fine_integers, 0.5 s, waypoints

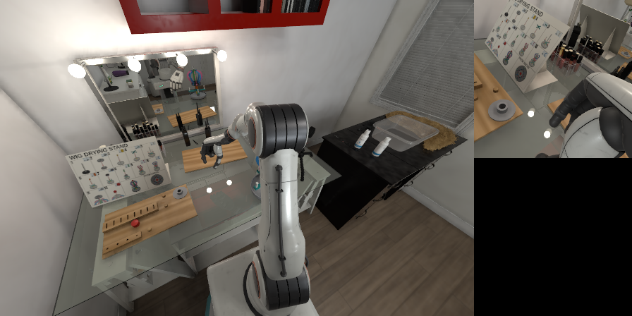R 639 59 182, -18 28 -94, 80 60 2, 30, tips 21 31 176, 22 102 178, 9 62 105, -14 57 93, -30 56 85. Base. Camera 19 128 802, 68 -25 -69, -34 -94 0
63927,5879,18160,-12591,-25447,-2436,2986,2117,3074,17637,2151,10175,17793,927,6205,10533,-1397,5690,9332,-3014,5565,8478,0,0,0

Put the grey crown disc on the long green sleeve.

64807,23252,6904,-13173,-23291,-3573,2973,2130,3078,17639,2139,10170,17789,907,6174,10498,-1403,5699,9346,-2974,5548,8437,1,-14,0
